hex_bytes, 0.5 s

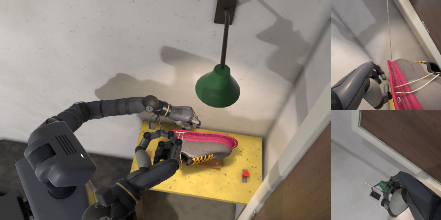R 0 631 366, 6 -10 99, 100 0 -6, 0, tips 18 39 106, 20 50 108, 7 44 69, -10 41 62, -21 40 56. L 137 1278 747, 53 84 -15, -83 54 14, 5, tips 17 -33 106, 18 -61 108, 6 -44 74, -10 -40 66, -22 -40 59. Base. Camera 1487, 1 83 55, 100 -1 0

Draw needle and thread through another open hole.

D7574B5B780DB387B8FFF800800800800800800800800800800800800800800800800800800800800800F31800800800800800800800800800800800800800800800800800800
